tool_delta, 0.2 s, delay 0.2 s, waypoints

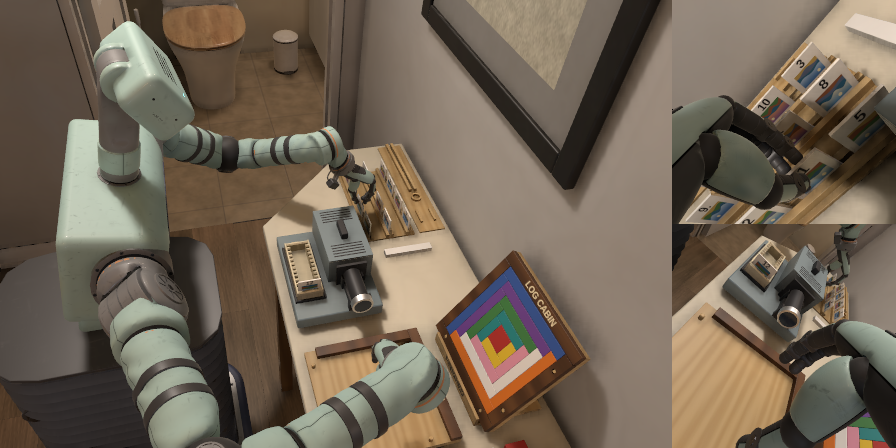R 115 841 478, 0 100 0, -9 0 100, 68, tips 13 -1 104, 18 80 105, 4 79 105. L 107 956 1051, 0 100 1, -97 0 -25, 8, tips 13 -29 104, 18 -49 105, 4 -48 105. Base. Camera 1013, 3 71 71, 100 -5 0

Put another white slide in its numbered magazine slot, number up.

R499499500500500499501t500499501i500501499 L499500498500500500493t500494500i500508500m500506500 B500500500
